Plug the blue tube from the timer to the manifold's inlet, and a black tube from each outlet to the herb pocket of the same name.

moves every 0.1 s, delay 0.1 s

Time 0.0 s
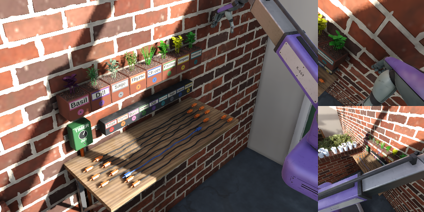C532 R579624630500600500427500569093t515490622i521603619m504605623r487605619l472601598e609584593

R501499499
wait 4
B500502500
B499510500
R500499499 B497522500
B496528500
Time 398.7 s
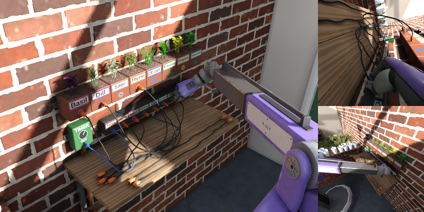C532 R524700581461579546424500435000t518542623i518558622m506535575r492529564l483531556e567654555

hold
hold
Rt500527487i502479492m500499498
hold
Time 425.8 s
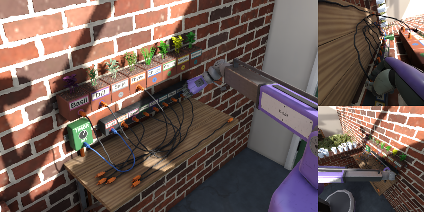C532 R536701591461579547424500436000t516541622i516562622m506537586r492531578l482532570e582655564

Rt500503499i500505501
Rt501513495i501493499m500499498r500500497l501500499
Rt500501499i500501500m500499500r500500499l501500500
Rt499502500i500497500l500500501
Rt499503499i500495499l500500501
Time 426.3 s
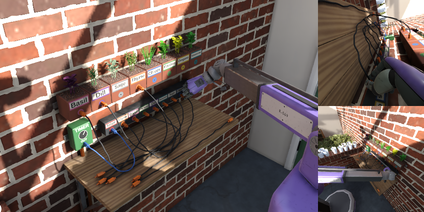C532 R536701591461579547424500436000t516543622i516562622m506537586r492531577l482532569e581655564

Rt500512495i502486497m500498497r500499497l501499498
R500498500t501520490i503480494m500498496r500499496l502499496
R499497501t501520491i503481494m500498496r500499496
R498497502t501521491m500498496r500499496l502500496
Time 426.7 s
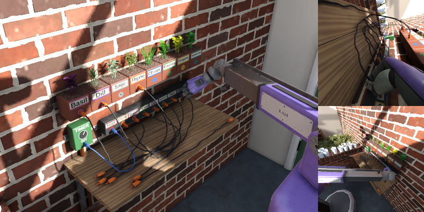C532 R536701591461579547424500436000t516542622i516559622m506536585r492530576l482531568e581655564

R497498504t502523490i504480493m500498496r500499496l501499496
R497499504t502524488i504479492m501498496r500499496
Rm501498496r500499496l501499496
Rt498522489m501499496r500499496l501500496
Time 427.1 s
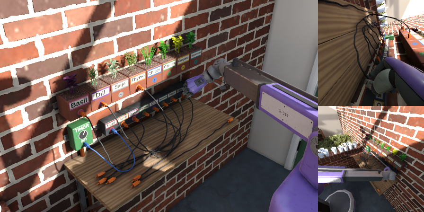C532 R535700592461579547424500436000t520544622i524557622m506535581r492529572l483530563e581654565

Ri502479492m500499496r500499496
R496500504t503523489m501499496r500499496
Rm501499496r500500496l500501498
Rm501499496
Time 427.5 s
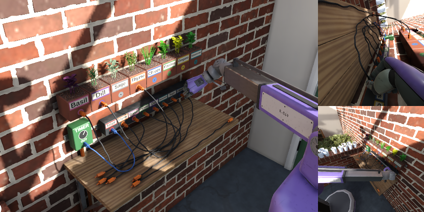C532 R536700591461579547424500435000t515544622i516558621m506535579r492528568l484530559e581654564

hold
R497499504i504479492m500499496r500500497
hold
R497499503t502524488m500499496r500501498
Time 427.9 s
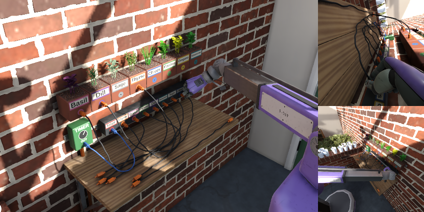C532 R535700591461579547424500435000t517544622i517556621m506535578r492528565l483531557e581655564

R496499503m501499496
R494499505
R493499507m501499496
R492499508t501525488m500499496
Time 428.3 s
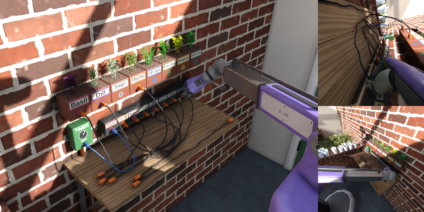C532 R535700591461579547424500435000t518543622i517556621m507534574r493529564l483531557e580655565

R492499509
R491499510t500525488i504480492m500499497
R491499511
Rt499526487
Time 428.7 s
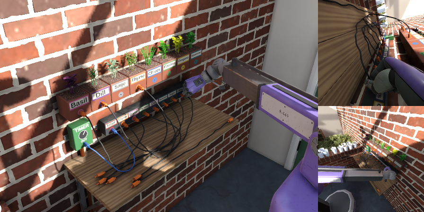C532 R534700592461579546424500435000t519544622i517554621m507533572r493529564l483531557e580655566

hold
Rt499528487i504481492
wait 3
R491499512
R490499514
hold
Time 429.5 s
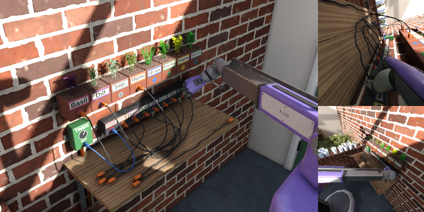C532 R534700592460580546424500435000t520543624i517552620m507533571r493529564l483531557e579655566

hold
R499502502500500500500
hold
Ri504481491
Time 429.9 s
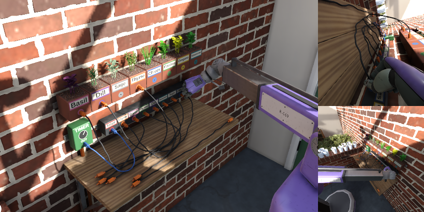C532 R534701591460580546424500434000t520543624i517552620m507533571r493529564l483531557e579655566

hold
hold
R501497498
R503495495i504481491m500499499
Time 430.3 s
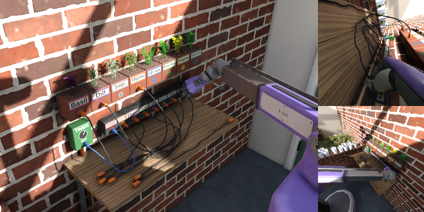C532 R534701591460580545425500434000t520543624i517553620m507533571r493529564l483531557e579655566

R504495495t498518491i502488495m500500502r499500502l500500502
R503495496t497499497i500502501m500500507r499501506l500500508
Rt496486499i498512503m500502513r499500509l500500510
Rt497484499i498514503m500502512r499502510l499501510
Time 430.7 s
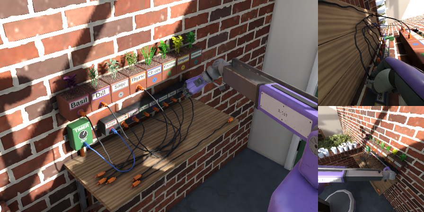C532 R535701591461580545424500435000t518543622i517553620m507534575r492529569l483531561e580654564

Rt497484499i498512502
Rt499492500i499505501m500501505r500501503l500501505
Rt500499500i500501500r500501502
Ri500499500m500501502
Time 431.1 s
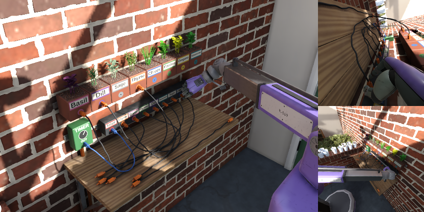C532 R535700590461580546424500435009t515527622i515566623m507536586r491531577l482532569e581654564

hold
Rl500501501
hold
hold
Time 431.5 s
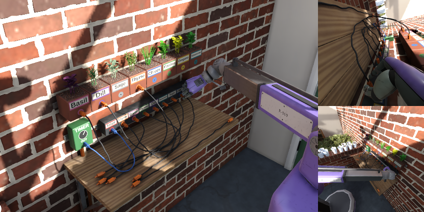C532 R535700590461580546424500435007t515529622i515566623m507536587r491532578l482532570e581654564

R501498500
R501497502501501501500
R502497503
R502497503501502501500
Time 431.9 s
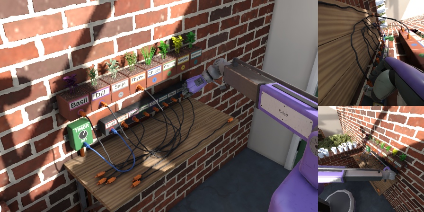C532 R535699591460579546424500435007t515529622i515565623m507537587r491532579l482532570e581654564

hold
hold
hold
R502500498501499500500
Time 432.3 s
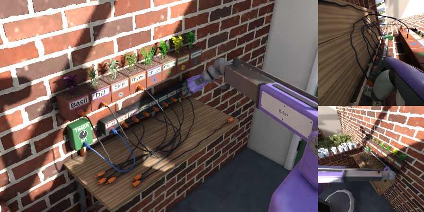C532 R536699591461579547423500436007t515529622i515565623m507537587r491532579l482532570e581654564

R504501498t500501500i500498500
R504501498t500504500i501495499
hold
Rt500504500
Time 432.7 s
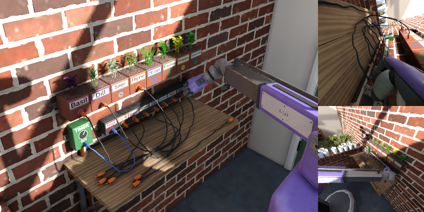C532 R537700591460578548424500435004t515531622i516563622m507537587r491532579l482532570e582654563

R500499499t500504500i499506501
Rt500504500i499507501
Rt500504500i499507501
Rt500504500
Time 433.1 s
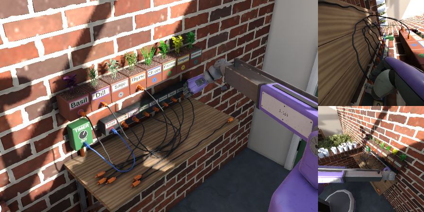C532 R536700591460579548424500436001t515536622i515567623m507537587r491532579l482532570e582654563

Rt500504500
hold
Rt500503500
Rt500503500
Rt500504500
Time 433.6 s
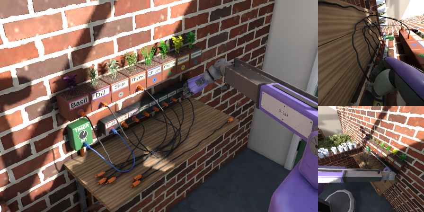C532 R536700591460579547424500436000t515540622i515569623m506537587r491532579l482532570e582654563

hold
Rt500502499i501495500m500499499
Rt500504498i501492499m500498496r500499496l501499498
Rt499503499i500495499m500499499r500500499l500500501
Rt499503500i500496499l500500501
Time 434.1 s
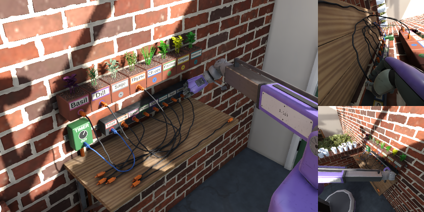C532 R536700591460579547424500436000t516541622i516564622m506537586r491531577l482532569e582654563

Rt499503500i500499500r500500501
Ri500502501
hold
Ri500499500m500499500
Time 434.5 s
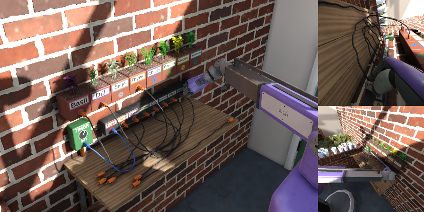C532 R536700591460579547424500436000t515540623i516564622m506537587r491532578l482532570e582654563

Ri501496499
hold
Ri500497499
Rt500504498i499504501
Rt501509496i500499500m500498498r500499497l501500499
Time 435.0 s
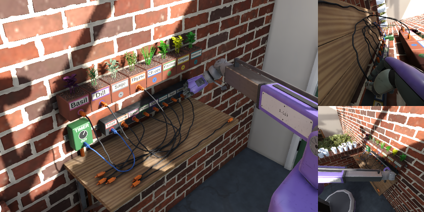C532 R536700591460579547424500436000t515540623i516561622m506537587r491532579l482532570e582654563

Rm500498496r500499496l501500497
Rt500509496i500495499m500498496r500499496l501499497
Ri500497499m500498496r500499496l501499496
Rt499505498i500499500m500498496r500499496
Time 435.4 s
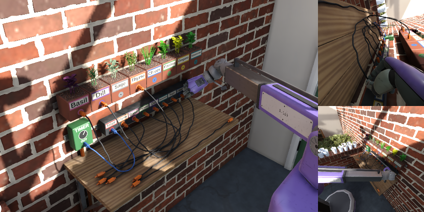C532 R536700591460579547424500436000t516544621i516561622m506537584r491531575l482531567e582654563

hold
hold
R500500500t500507498i501497499
R499500501i501496499
R498500501
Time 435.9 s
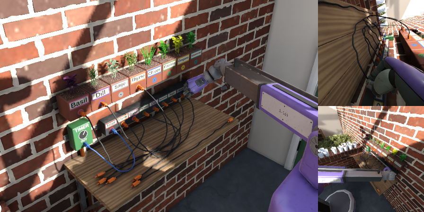C532 R536700591460579547424500436000t516545621i516561622m506536583r492530573l482531565e582654563

hold
hold
R499500500t498506498m501498498
R497500502
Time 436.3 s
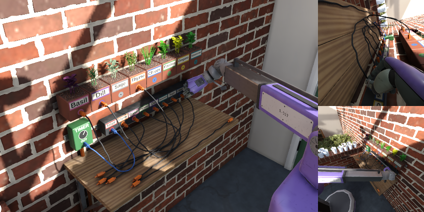C532 R536700591460579547424500435000t518546621i516561622m506536583r492530573l482531565e582654564

R496500504
R496500504
hold
R498501502500500500500
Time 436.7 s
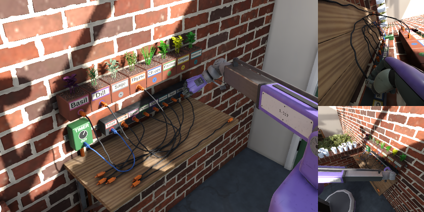C532 R535700592460579547424500435000t518546621i517560622m506536583r492530573l482531565e581654565

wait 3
R498502503
R496502504
R495502506
R493502508
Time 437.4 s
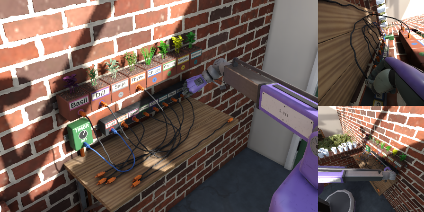C532 R535700592460579547424500435000t518546621i517560622m506536583r492530573l482531565e581654565

R493502509
R492503510
R491503511
hold
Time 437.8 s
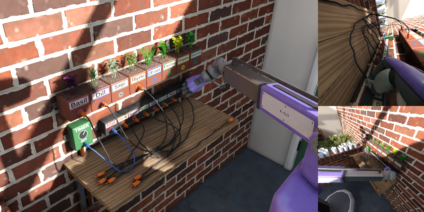C532 R535700592460579546424500435000t520546621i518560622m507535582r492530573l482531565e580654566

hold
hold
hold
hold
R493506507
